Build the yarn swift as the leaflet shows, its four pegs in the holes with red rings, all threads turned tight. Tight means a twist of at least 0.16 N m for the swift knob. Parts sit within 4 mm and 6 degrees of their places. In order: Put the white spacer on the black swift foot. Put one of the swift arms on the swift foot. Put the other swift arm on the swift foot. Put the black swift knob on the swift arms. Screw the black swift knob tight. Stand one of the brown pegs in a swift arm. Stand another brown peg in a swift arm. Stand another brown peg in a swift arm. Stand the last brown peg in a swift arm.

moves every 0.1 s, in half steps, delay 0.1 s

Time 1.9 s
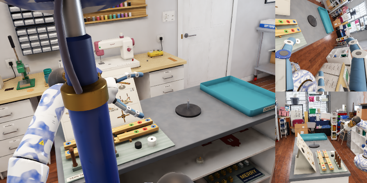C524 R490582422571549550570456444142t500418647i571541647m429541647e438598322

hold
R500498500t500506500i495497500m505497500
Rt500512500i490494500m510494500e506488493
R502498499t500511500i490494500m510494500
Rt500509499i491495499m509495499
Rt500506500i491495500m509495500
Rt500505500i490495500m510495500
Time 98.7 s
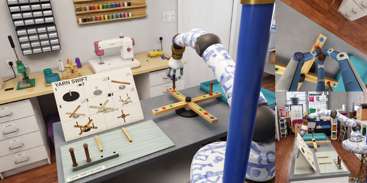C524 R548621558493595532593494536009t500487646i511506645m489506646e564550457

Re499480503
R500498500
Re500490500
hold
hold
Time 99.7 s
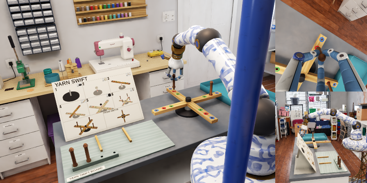C524 R548622557493595530593495537009t500487646i511506645m489506646e564548459

R500506500494500501500
R500512500
R500516500
R500516500
R500516500
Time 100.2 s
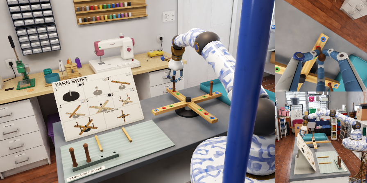C524 R548625557493596528593496537009t500487646i511506645m489506646e564551460

R497516499
R497514497
Ri488491492m513490491
hold
hold
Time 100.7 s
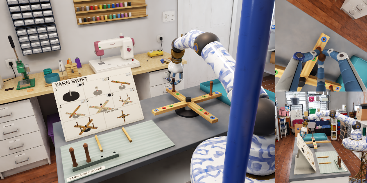C524 R547628557493596528593496537009t500487646i511506645m489505646e564551460

hold
R498498501t500509496i491493495m510492494
Rt500503498i497498498m504497498
R500496500t500499500i501500500m499500500
Ri501501500m499501500
R500496500t500499500i501501500m498501500
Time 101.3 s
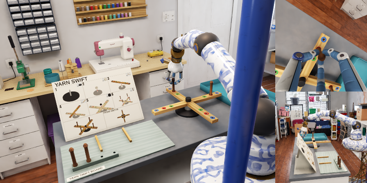C524 R547627557493596528593496537012t500485646i512506646m487506646e564551460

R500496500t500498500i502501500m498501500
Rt500494500i505503500m495503500
R502494499t500491500i508505500m492505500
R499488498t500492500i507505501
R499480498i505503501m495504500
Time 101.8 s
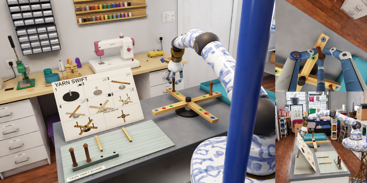C524 R547626557493596528593496537028t500477646i519511646m481510646e564551460

R500462500i503502501
R496448495
R476444469500494500500
R452450440500488500500
R433470416500482500500
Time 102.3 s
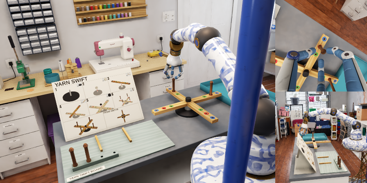C524 R542614551492596528591496541034t500475646i522513647m478513646e563542454

R423490403501480502500
R419500398501480502500
R418502396500478500500
R418502396500478500500
R419502398500478500500
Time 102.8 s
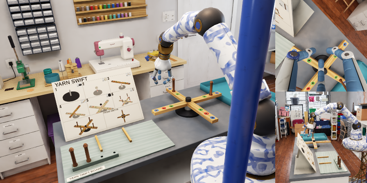C524 R520613524486595528582496558034t500475646i522513647m478513646e558525435

R418502396499478503500
R417502399499478503500
R417502399500478500500
R417500399500478500500
R417502399501478502500
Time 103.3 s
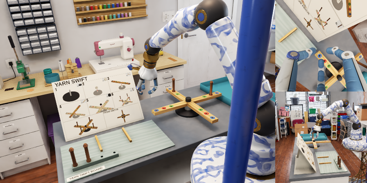C524 R497613497480595525568495573034t500475646i522513647m478513646e554519422

R419502398499478503500
R419502400498476501500
R417502399500474500500
R417504399501474502500
R417504399499474503500
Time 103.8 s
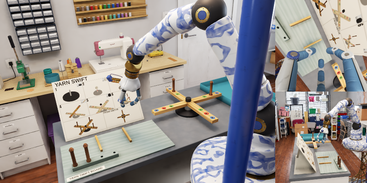C524 R474614469474594520550495586034t500475646i522513647m478513646e549517413

R417502399499474503500
R418502401501474502500
R415502400501474502500
R417504399499476503500
R418506401500476504500
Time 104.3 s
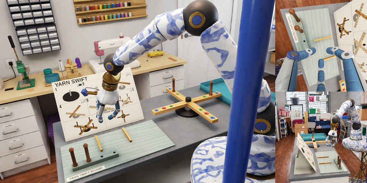C524 R449615439468594513527496596034t500475646i522513647m478513646e540520407

R423512407502476504500
R441536430501480502500
R463560455499488503500
R483570481
R496568495
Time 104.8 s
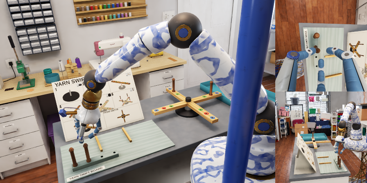C524 R437627425465593509515496599034t500475646i522513647m478513646e529528404

R501558502500500500500
R503548501
R502530499
hold
hold
